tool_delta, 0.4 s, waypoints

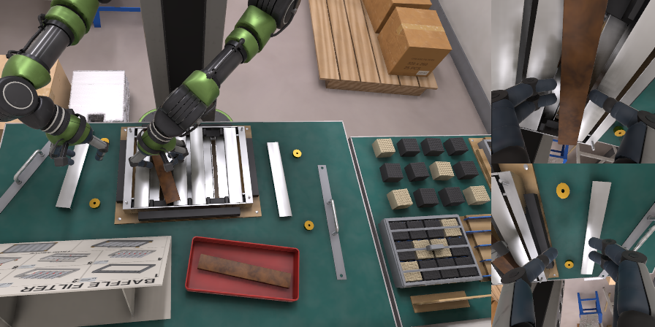R -286 782 390, 0 100 0, -100 0 -10, 46, tips 0 -32 145, 12 31 146, -12 31 147. L -110 843 413, 1 100 -1, -93 1 -38, 43, tips 0 30 129, 12 -30 130, -12 -29 130. Base. Camera 877, 12 88 45, 99 -14 0

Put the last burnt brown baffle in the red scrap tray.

R500500500500500500501t500500500i500500500m500500500 L500500500500500500489t500497500i500505501m500508500 B500500500
